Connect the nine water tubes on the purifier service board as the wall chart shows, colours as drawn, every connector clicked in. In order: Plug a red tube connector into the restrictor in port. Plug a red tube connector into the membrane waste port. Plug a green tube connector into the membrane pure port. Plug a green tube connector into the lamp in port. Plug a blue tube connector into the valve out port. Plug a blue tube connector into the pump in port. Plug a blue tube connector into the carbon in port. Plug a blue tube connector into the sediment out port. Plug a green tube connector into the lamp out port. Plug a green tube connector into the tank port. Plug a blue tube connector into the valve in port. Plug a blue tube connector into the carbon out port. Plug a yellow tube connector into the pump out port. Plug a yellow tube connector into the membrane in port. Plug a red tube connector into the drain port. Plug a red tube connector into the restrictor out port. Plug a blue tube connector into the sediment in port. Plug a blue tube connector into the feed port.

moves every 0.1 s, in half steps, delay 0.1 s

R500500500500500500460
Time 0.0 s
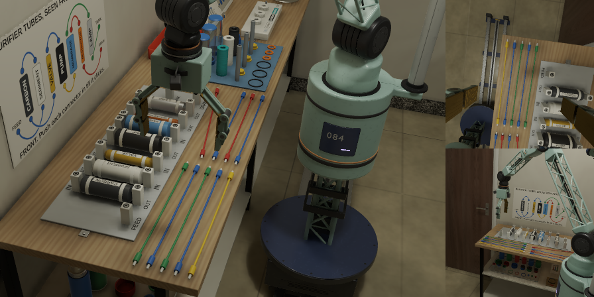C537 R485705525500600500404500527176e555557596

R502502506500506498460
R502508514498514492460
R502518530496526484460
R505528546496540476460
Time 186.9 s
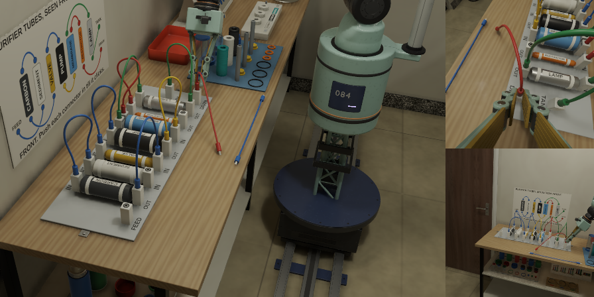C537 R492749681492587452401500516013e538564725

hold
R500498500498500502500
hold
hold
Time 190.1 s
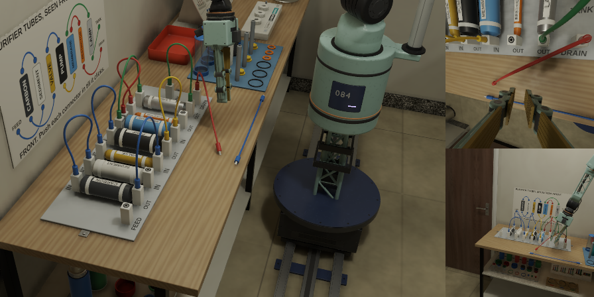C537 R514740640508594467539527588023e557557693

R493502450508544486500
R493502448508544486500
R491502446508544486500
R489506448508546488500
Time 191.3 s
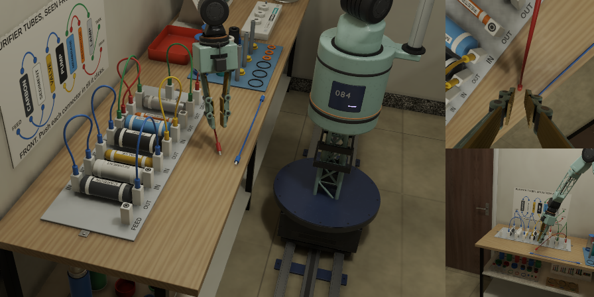C537 R509746612508597476595500530023e556566671

hold
hold
R502512496
R502528492500498498500
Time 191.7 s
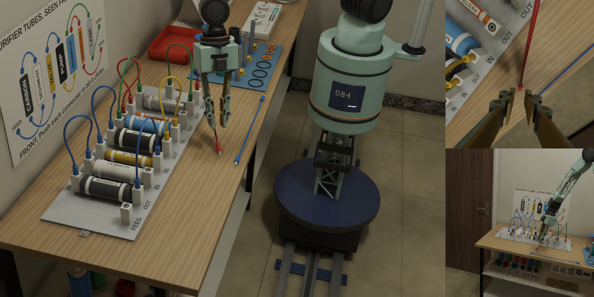C537 R509746612507597475595501530023e556566671

R504546488
R504556486498498500500
R506556486498498502500
R504550488498498500500
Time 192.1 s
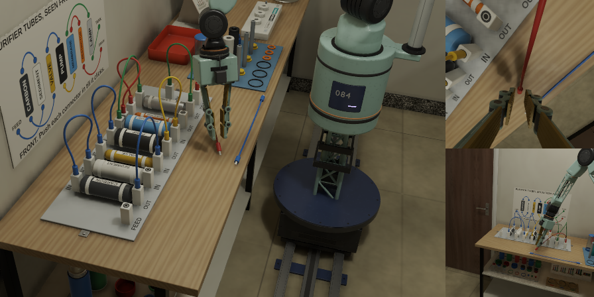C537 R510757609509596475595500531024e551572667

R504534490498498500500
R500518494
hold
R500502500
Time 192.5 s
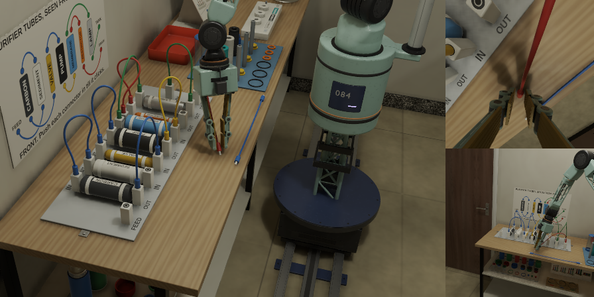C537 R510763608509596475594500533023e547577663

hold
hold
hold
R500500500500500500476
hold
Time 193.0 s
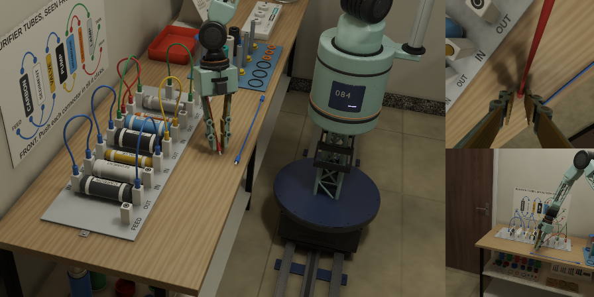C537 R510763608509596474595500533023e547578663

hold
hold
R500498502
R500490504
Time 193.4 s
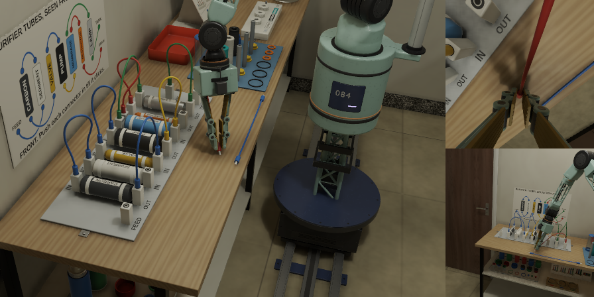C537 R510763608509596474595500533013e547578663

R498480506
R496466510
R496454514
R496446516
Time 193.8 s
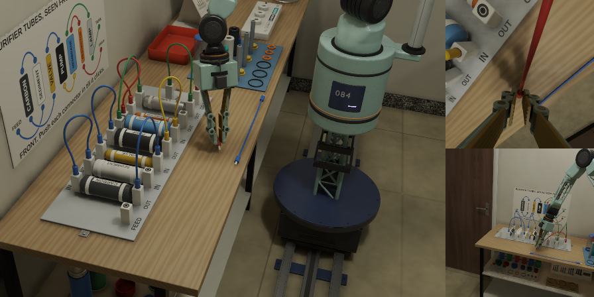C537 R510758609509596474595500532013e549574665

R496448514
R496462512
R498476508
R498490504
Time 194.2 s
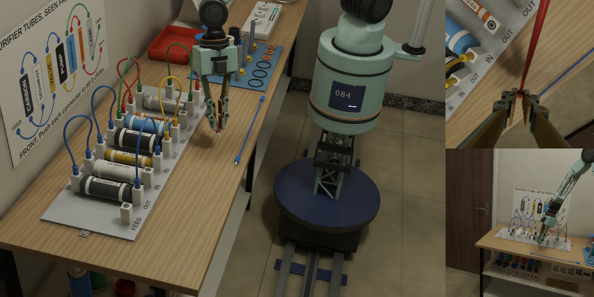C537 R509748612508596474595500533013e554568671

hold
hold
hold
R498498504504496504500
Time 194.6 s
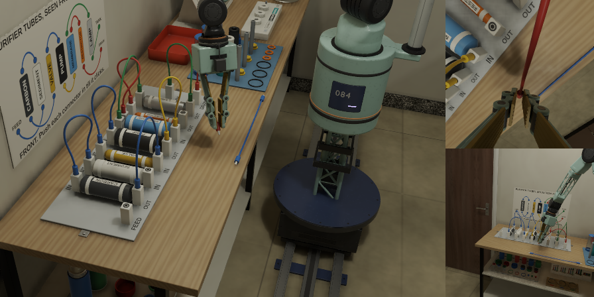C537 R509747613509596474595500533013e554567672

R492494508508492506500
R484490516512486512500
R476488522518480516500
R472484526522478520500
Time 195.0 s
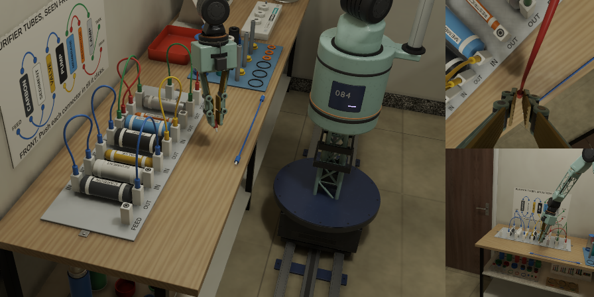C537 R507746615506598479592502539013e556566671

R470484526526476522500
R468484526528474522500
R466486529528472524500
R466486529528472526500
